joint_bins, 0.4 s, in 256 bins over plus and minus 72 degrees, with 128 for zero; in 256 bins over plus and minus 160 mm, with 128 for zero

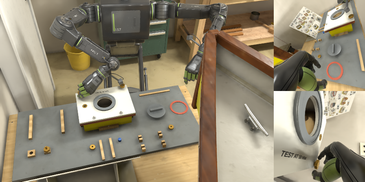R joints 109 21 -128 102 65 -105 78, 484 -256 131, -25 -74 -62, 95 -32 0, 20, tips 15 22 124, 15 71 125, 6 43 73, -10 40 64, -21 39 59. L joints 111 69 -107 99 110 -56 -21, 497 296 190, 1 0 -100, -68 73 -1, 22, tips 15 -21 124, 15 -73 125, 7 -43 74, -10 -40 66, -21 -39 60. Torso joints 376. Base. Camera 1475 -74 1095, -71 7 -70, 9 100 1

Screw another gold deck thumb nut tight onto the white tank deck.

131 133 125 142 116 135 125 53 128 128 128 128 128 128 128 128 128 128 128 129 128 128 128 128 128 128 128 128 128 128 58 128 128 128 128 128 128 128 128 128 128 128 128 128 128 128 128 128 128 128
